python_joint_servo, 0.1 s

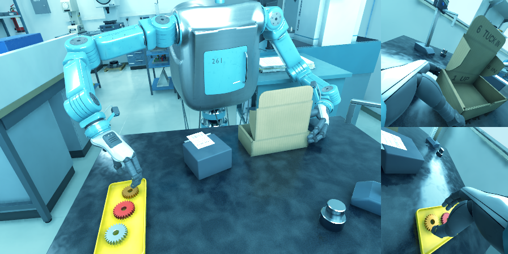R joints 70 82 -78 86 111 -41 -41, 496 -475 67, -1 0 -100, 86 51 -1, 57, tips 15 11 124, 21 83 125, 4 82 126. L joints 12 36 -17 99 98 -44 4, 459 136 41, -15 -90 -41, -99 17 0, 96, tips 15 21 118, 21 -112 121, 4 -111 122. Torso joints 245. Base. Camera 1023 -439 477, -84 25 -48, 32 94 -8
right.servo_j([1.228, 1.423, -1.369, 1.503, 1.939, -0.708, -0.707])
right.gripper.move(0.057)
right.move_thumb(0.015, 0.011, 0.124)
right.move_index(0.021, 0.083, 0.125)
right.move_middle(0.004, 0.082, 0.126)
left.servo_j([0.206, 0.623, -0.294, 1.731, 1.705, -0.771, 0.077])
left.gripper.move(0.096)
left.move_thumb(0.015, 0.021, 0.118)
left.move_index(0.021, -0.112, 0.121)
left.move_middle(0.004, -0.111, 0.122)
torso.move(0.245)
base.move(0.000, 0.000, 0.000)

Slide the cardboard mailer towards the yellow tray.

right.move_thumb(0.015, 0.010, 0.124)
right.move_index(0.021, 0.083, 0.126)
left.servo_j([0.213, 0.598, -0.332, 1.760, 1.599, -0.684, 0.181])
left.move_thumb(0.014, 0.019, 0.118)
left.move_index(0.020, -0.105, 0.124)
left.move_middle(0.004, -0.109, 0.123)
